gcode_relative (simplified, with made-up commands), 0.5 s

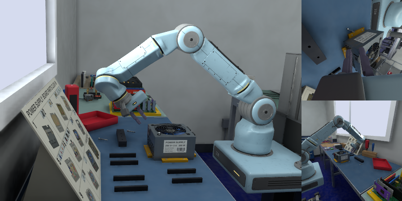R 532 -9 95, -64 -2 -77, -76 -6 64, 17. Base. Camera 693 1067 411, -18 -96 -21, -98 17 6

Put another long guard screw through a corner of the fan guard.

G91 G1 X8.8 Y-38.6 Z-15.0 A16.6 B-1.8 C11.6 S17.4
